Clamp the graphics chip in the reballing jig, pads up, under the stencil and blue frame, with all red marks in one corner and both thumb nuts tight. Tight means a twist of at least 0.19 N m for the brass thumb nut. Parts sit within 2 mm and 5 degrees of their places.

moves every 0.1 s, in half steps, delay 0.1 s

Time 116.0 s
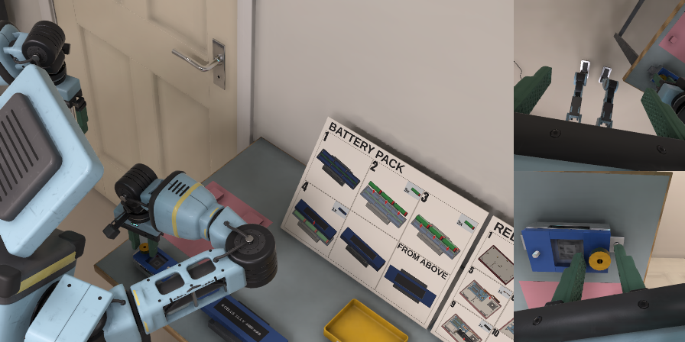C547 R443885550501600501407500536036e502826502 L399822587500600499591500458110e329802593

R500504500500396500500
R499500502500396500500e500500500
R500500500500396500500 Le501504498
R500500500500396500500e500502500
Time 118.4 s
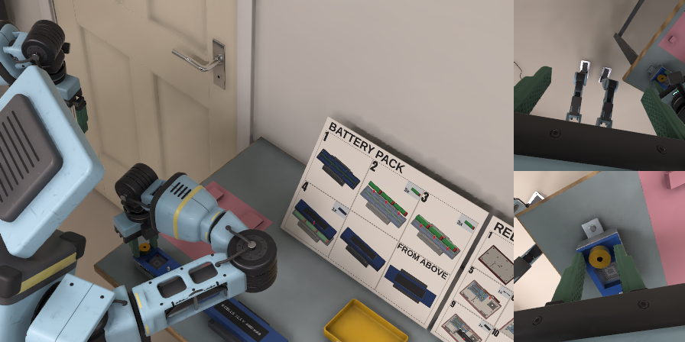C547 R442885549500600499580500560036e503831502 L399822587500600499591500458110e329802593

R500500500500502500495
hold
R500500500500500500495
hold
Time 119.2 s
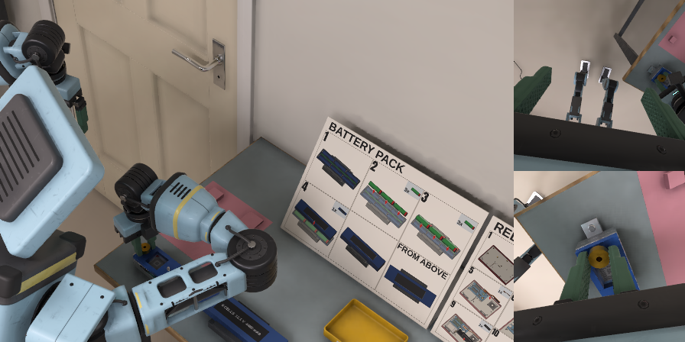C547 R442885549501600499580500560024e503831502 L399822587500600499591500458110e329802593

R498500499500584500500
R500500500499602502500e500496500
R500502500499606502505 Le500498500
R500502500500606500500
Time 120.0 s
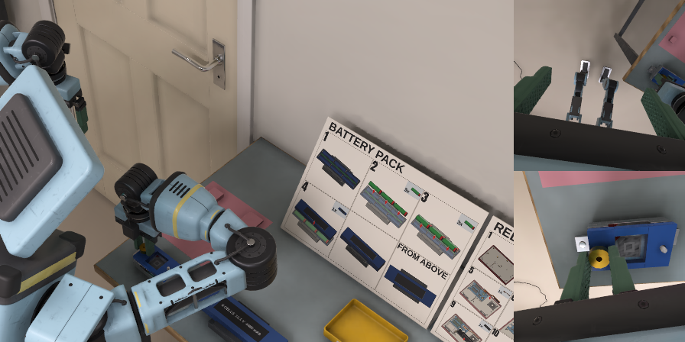C547 R441885550499600499578500437023e503829502 L399822587500600499591500458110e329802593

R501500498500606500500e500496500
R501502498500606500500 Le500498500
R501502498500606500500
R501502498500606500500
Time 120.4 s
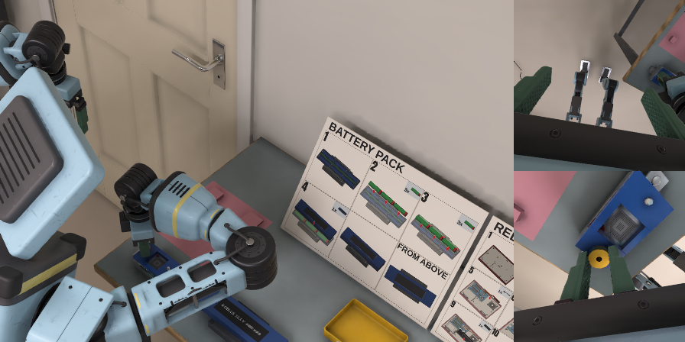C547 R442885551499600501510501400023e503828502 L399822587500600499591500458110e329802593

R501502498500606500500
R501502498500606500500
R501502498500606500500
R501502498499606502500e500494500
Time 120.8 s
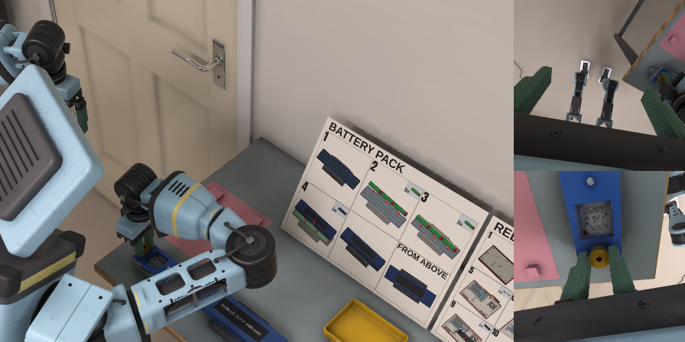C547 R442885551500600501436501423023e503828502 L399822587500600499591500458110e329802593

R501502498499606502500
R499502497498606499500
R499502497498606499500
R499502497500606500500e498492499
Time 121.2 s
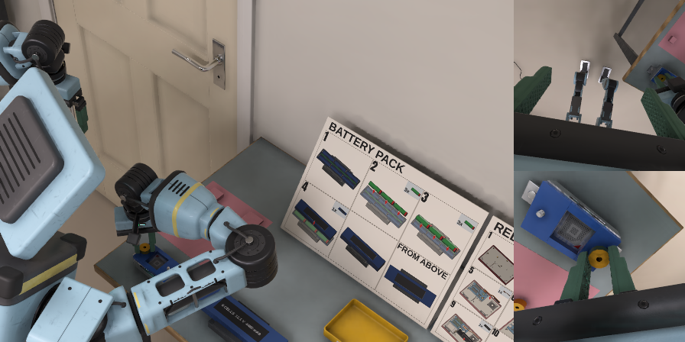C547 R443885551500600501400500492023e502827502 L399822587500600499591500458110e329802593

R499502497500606500500
R499502497499606502500
R499502497499606502500
R499502497499606502500e500492500
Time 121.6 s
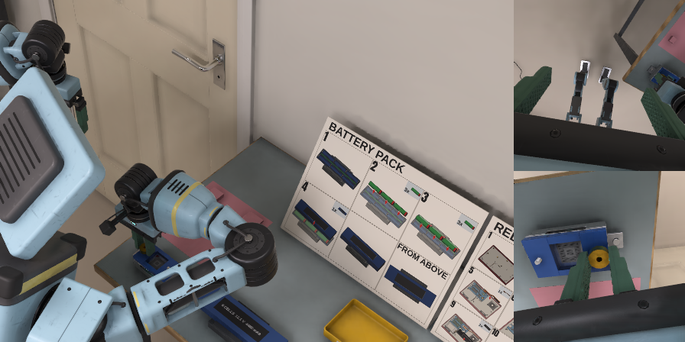C547 R443885550501600501425500566023e502826502 L399822587500600499591500458110e329803593

R499502497500606500500
R499502497500606500500
R499502497499600502500
R499502497499562502500
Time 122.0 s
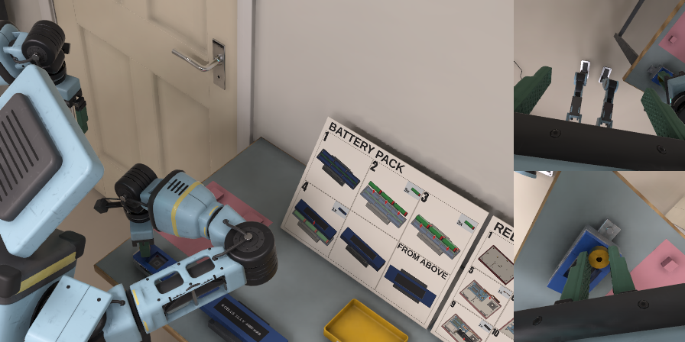C547 R443885550501600500495500600023e502825501 L399822587500600499591500458110e329802593

hold
hold
R498502499498500499500
Re499492502
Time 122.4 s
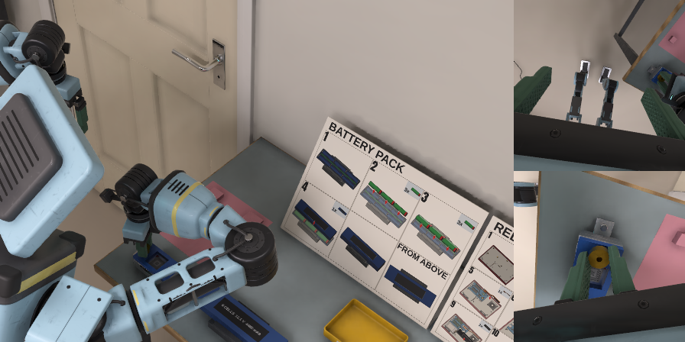C547 R443885549501600500523500597023e502825501 L399822587500600499591500458110e329802593

hold
hold
R499502497499498502515
R499502497499498502513
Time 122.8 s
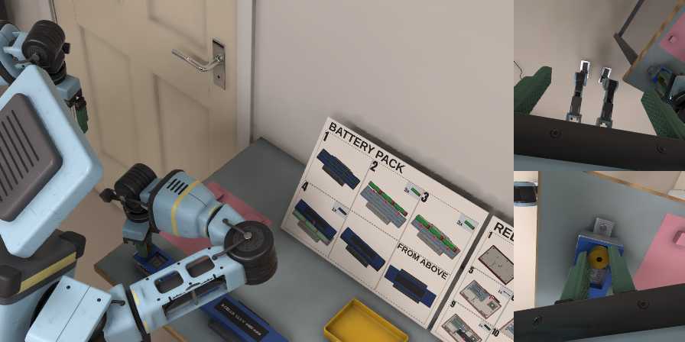C547 R443885549502600500523500597023e502824502 L399822587500600499591500458110e329802593

hold
hold
R499498502500498500500
R499498502500486500500
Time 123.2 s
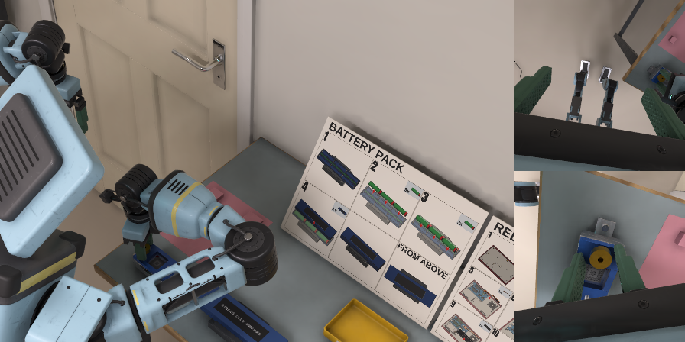C547 R443886549501600499522501597036e502825501 L399822587500600499591500458110e329802593

R500500500500466500500
R500502500500436500500e501500498
R500500500500410500500
R500500500500398500500
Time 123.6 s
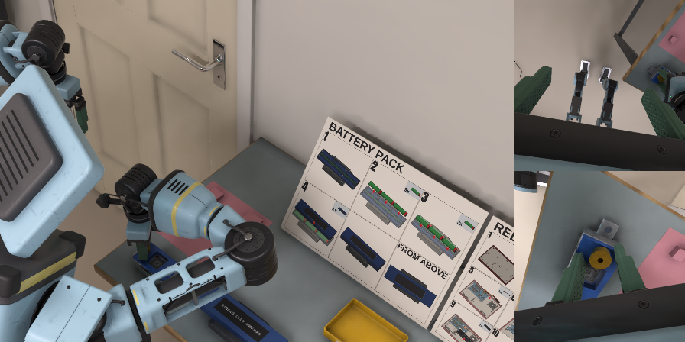C547 R443886549501600499496501600036e502825502 L399822587500600499591500458110e329801593

R500502500500398500500e501504498
R500500500500398500500 Le501502498
R500500500500396500500e501502498
R501502498500396500500 Le503510499
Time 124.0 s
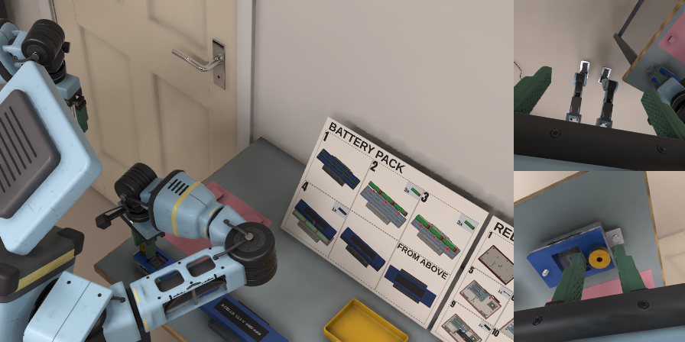C547 R443885550501600501428500569036e502826502 L399822587500600500591500458110e329800593

R501494503502396501500e501496498
R500504496498398499500
R501496503502398501500
R500504500500396500500
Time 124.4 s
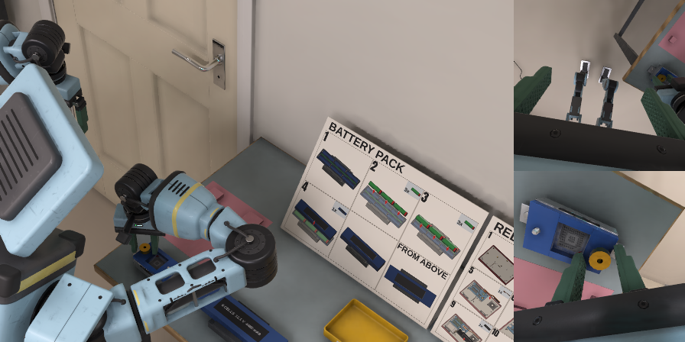C547 R443885551501600501400501498036e502827502 L399822587500600500591500458110e329801593

R500500500500396500500e500500500
R498500499500396500500
R500500500500396500500
R501502498500398500500
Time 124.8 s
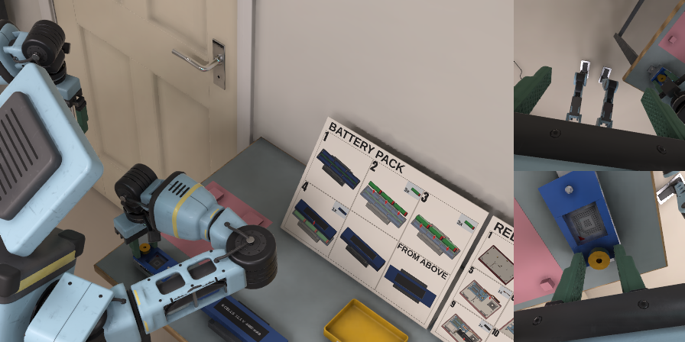C547 R442885551500600501430501428036e503828502 L399822587500600499591500458110e329801593

R502500501500398500500e500500500
R500500500500396500500
R500500500500396500500
R500500500500398500500
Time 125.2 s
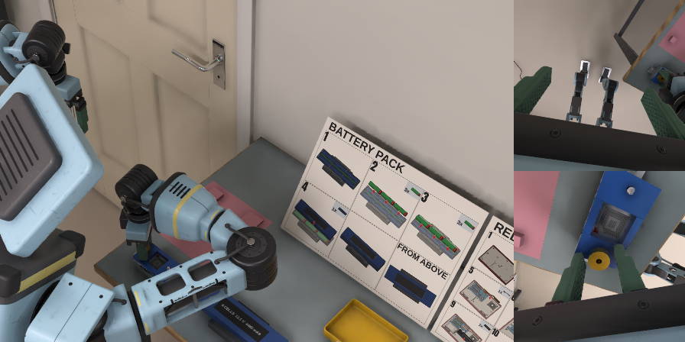C547 R442886550499600501501501400036e503829501 L399822587500600499591500458110e329802593

R500500500500398500500e499498502
R498500499500396500500
R498498499500396500500
R499498502500398500500e498500503
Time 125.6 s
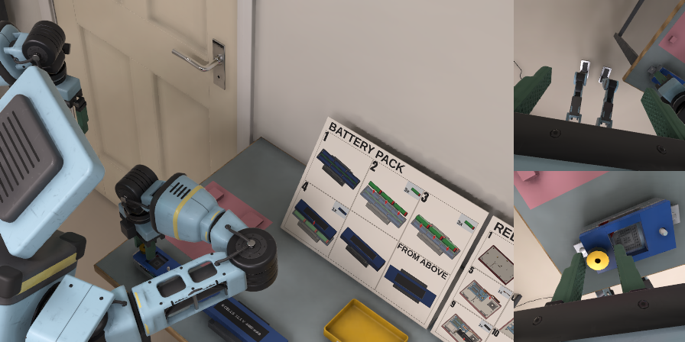C547 R442886550499600500571501429036e503830501 L399823587500600499591500458110e329803593

R499502502498398499500 Le497494501
R499500502500396500500
R500498500502396501500
R501504498500398500500
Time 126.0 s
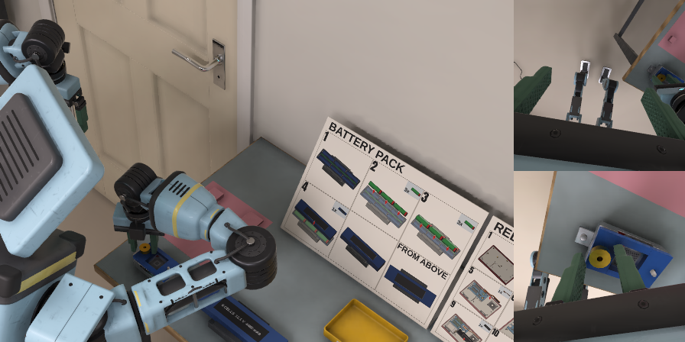C547 R442885550500600499600500499036e503829502 L399822587500600500591500458110e329801593

R502500501500404500500
R500500500500440500500
hold
R500500500501496498500
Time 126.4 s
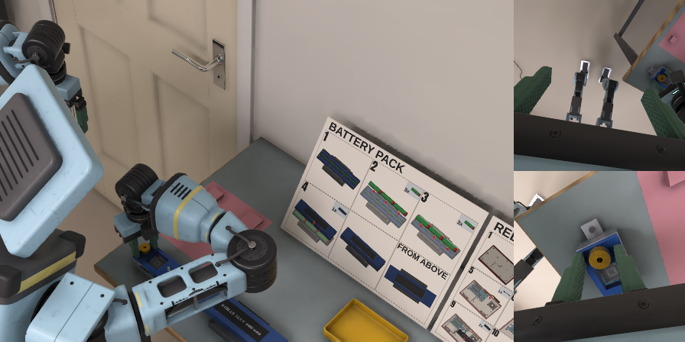C547 R442886549500600499581501559036e503831502 L399822587500600499591500458110e329802593

hold
hold
R500500500500502500495
hold
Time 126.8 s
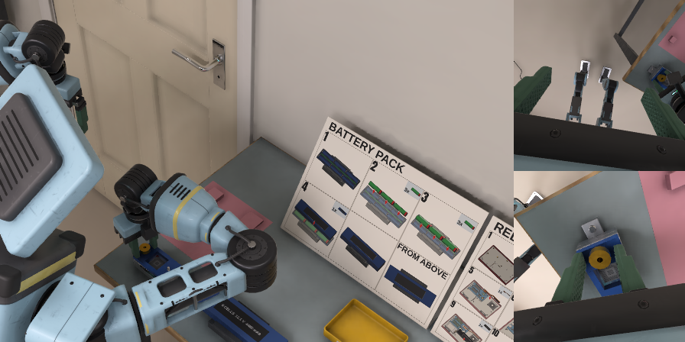C547 R442886549501600499580500561036e503831502 L399822587500600499591500458110e329802593

R500500500500500500495
hold
R500500500500500500495
hold
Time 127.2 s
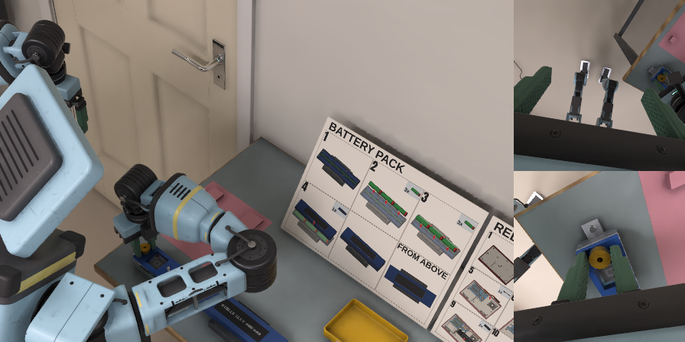C547 R442886549501600499580500560027e503831502 L399822587500600499591500458110e329802593

R498500499499500502495
hold
R498500499500508500500
R498500499500544500500
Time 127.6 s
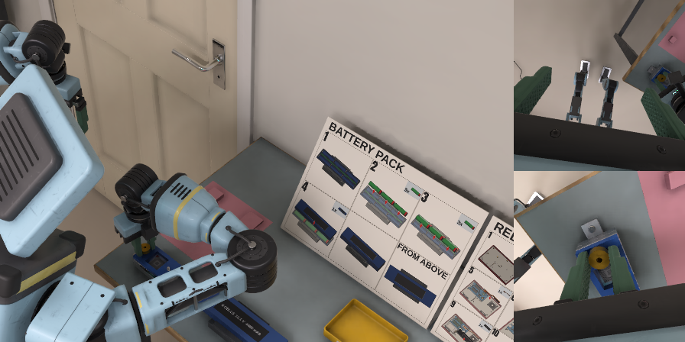C547 R442885549500600499580500560023e503831502 L399822587500600499591500458110e329802593

R501500498498582499500e500494500
R501500498500602500505
R499500497500608500500
R499500497499608502500e500494500
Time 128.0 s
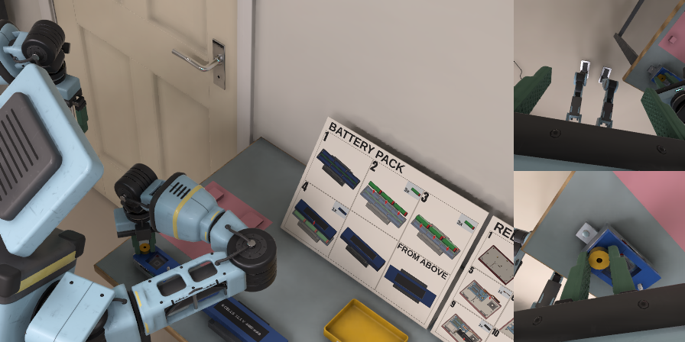C547 R442886549500600499599500513023e503830502 L399822587500600499591500458110e329801593

R499500497499606502500
R499500497500606500500
R501500498500606500500
R501500498500606500500e500494500
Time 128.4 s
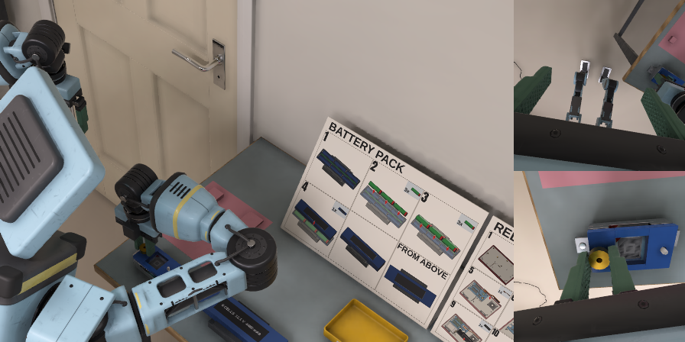C547 R442886550499600500578501438023e503830502 L399822587500600499591500458110e329802593

R501500498500606500500 Le497496501
R501500498499606502500e498494499
R499500497499606502500
R501500498500606500500
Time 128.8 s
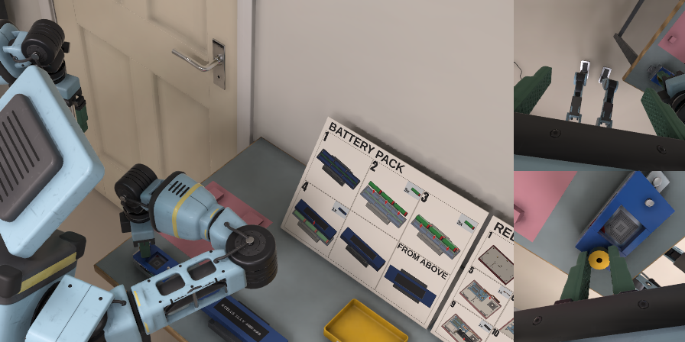C547 R442886551499600500510501401023e503828502 L399821587500600500591500458110e329801593

R501500498500606500500
R501500498500606500500e500492500
R501500498498606499500 Le500498500
R501500498498608499500
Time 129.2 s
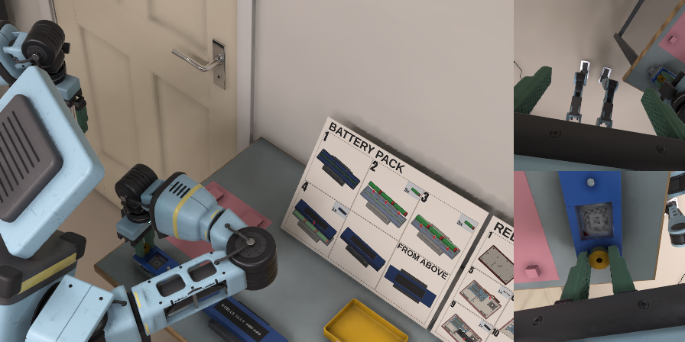C547 R442886551499600501436501423023e503828502 L399822587500600499591500458110e329802593

R501500498500606500500
R501500498500606500500
R501500498500606500500
R501500498500606500500
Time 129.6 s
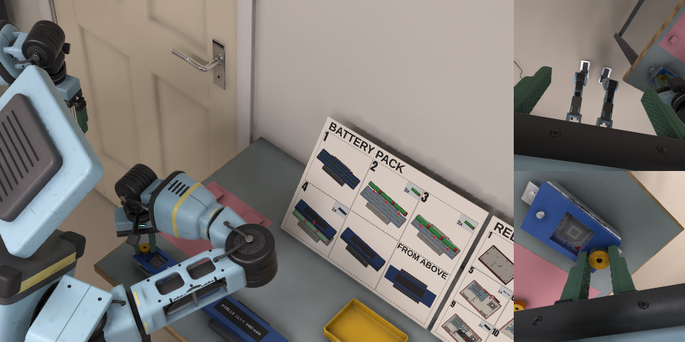C547 R443886551500600501400500493023e503826502 L399822587500600499591500458110e329802593

R501500498500606500500
R501500498500606500500e500492500
R501500498500606500500
R501502498500606500500
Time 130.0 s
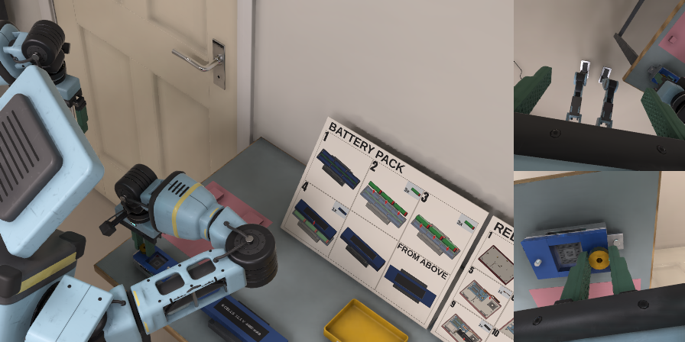C547 R443886550501600501425500566023e502826502 L399822587500600499591500458110e329802593

R501502498500606500500e500492500
R501500498499606502500
R501500498499598502500
R501500498498562499500
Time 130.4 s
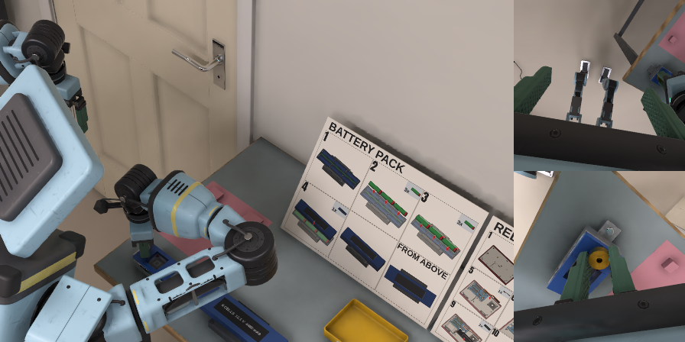C547 R443886550501600500495500600023e502825501 L399822587500600500591500458110e329801593

R501500498498522499500
hold
R501500498500500500500
hold
R501500498500500500515
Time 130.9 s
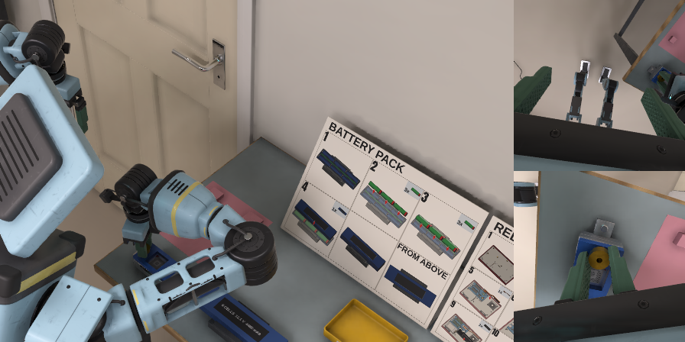C547 R443886549501600500523500597023e502825502 L399822587500600499591500458110e329802593

R501500498500500500513
hold
hold
R499500502500496500500
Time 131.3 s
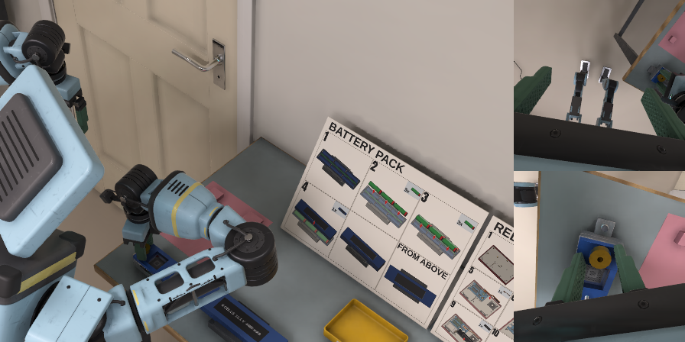C547 R443886549501600500523500597036e502825501 L399822587500600499591500458110e329802593

R499500502500484500500
R500500500500466500500
R500500500500436500500e500498500
R500500500500410500500
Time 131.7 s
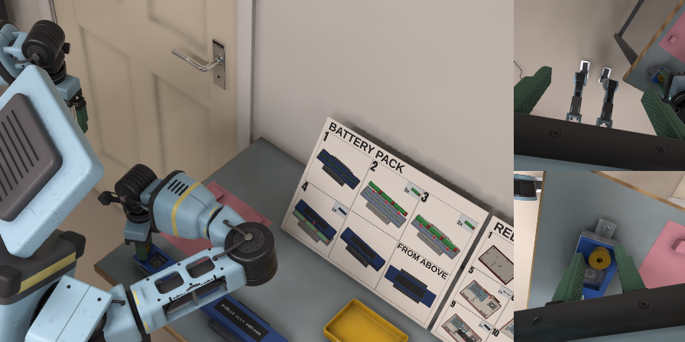C547 R443886549501600500510500599036e502825502 L399822587500600499591500458110e329802593

R500500500500398500500
R501500498500398500500e501504498
R502500501500398500500
R500500500500396500500
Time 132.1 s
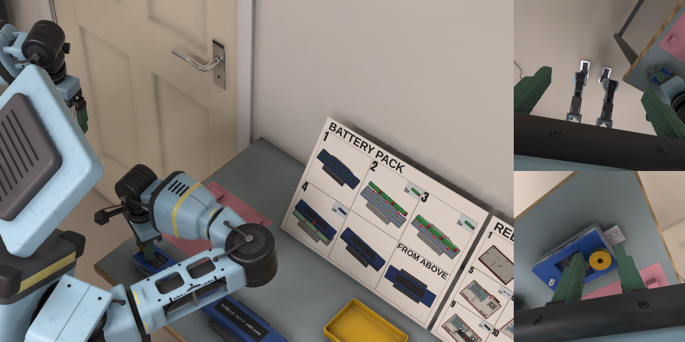C547 R443886550501600500442500582036e502826501 L399822587500600499591500458110e329801593

R500500500500396500500e499502502
R500500500500396500500
R500500500500398500500
R499500502500398500500e500502500
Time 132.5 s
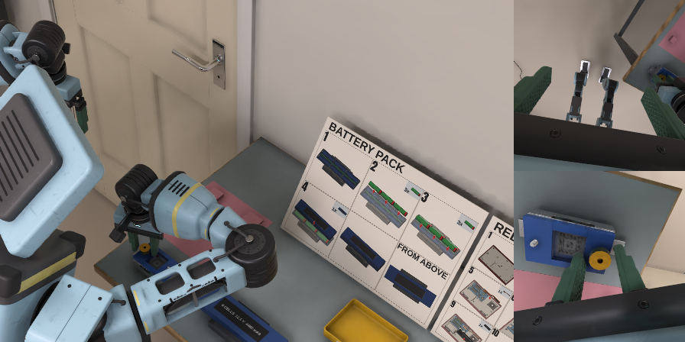C547 R443886550500600501402500517036e503827502 L399822587500600499591500458110e329802593

R499500502500396500500 Le500500500
R499500502500396500500e500502500
R499504497500396500500 Le504510500
R500496500502398501500e501496498
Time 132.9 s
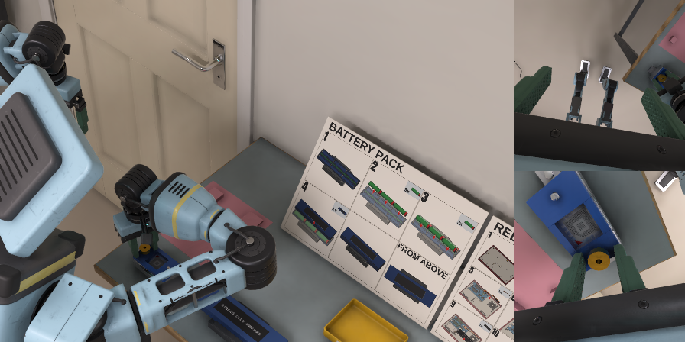C547 R442886551500600500418500443036e502829502 L399823587500600499591500458110e329801593

R500504496498398499500
R501496503500396500500
R500502500500396500500e500502500
R500502500500398500500
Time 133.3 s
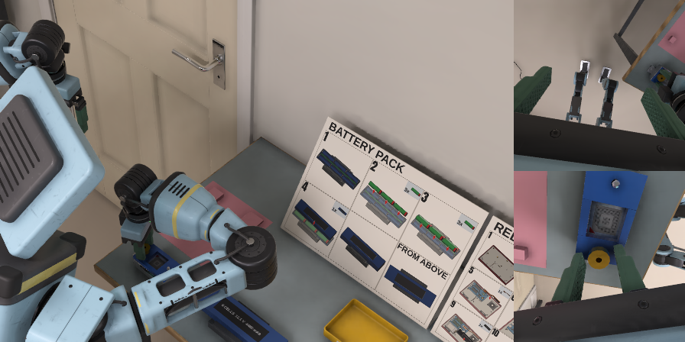C547 R442886551499600500481500402036e503829502 L399822587500600500591500458110e329802593

R501498498500398500500
R500500500500396500500e500502500
R500500500500396500500
R500500500500396500500
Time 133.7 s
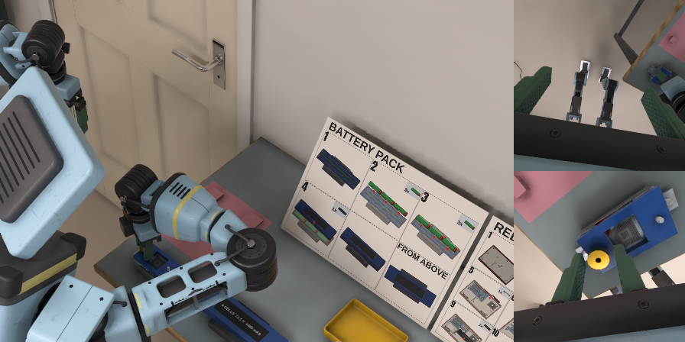C547 R442886550499600500555501417036e503829502 L399822587500600499591500458110e329802593

R500500500500398500500e500502500
R500500500500398500500 Le497494501
R500500500500396500500
R499500502500396500500
